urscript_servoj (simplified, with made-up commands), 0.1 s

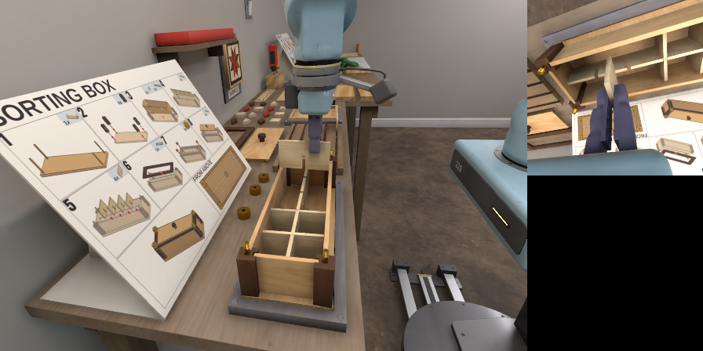R joints -12 27 10 118 -19 40 21, 470 145 129, 0 0 -100, 7 100 0, 4. Torso joints 528. Base. Camera 443 574 297, 23 -86 -46, -97 -22 -7
servoj([-0.2095, 0.4778, 0.1679, 2.0640, -0.3242, 0.7049, 0.3666])
rq_move(242)
set_torso([0.528])
set_base([0.000, 0.000, 0.0000])

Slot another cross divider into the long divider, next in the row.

servoj([-0.2349, 0.5197, 0.1795, 2.0498, -0.3350, 0.6746, 0.3616])
rq_move(255)
